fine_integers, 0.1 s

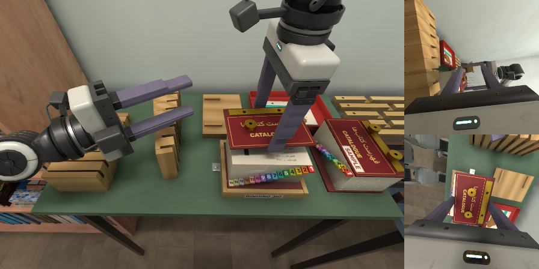R 408 -129 148, 0 0 -100, 100 5 0, 105. L 425 33 196, 49 -87 0, 0 0 100, 56. Base. Head 0 50. Camera 147 0 421, 64 0 -77, 0 -100 0
40840,-12893,14800,21620,22759,25,10498,42529,3251,19597,15344,4026,4041,5563,0,0,0,12,8711

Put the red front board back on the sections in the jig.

39358,-13524,14026,22400,22068,-70,10108,42534,3266,19620,15341,4006,4045,5563,-9,0,0,5,8712
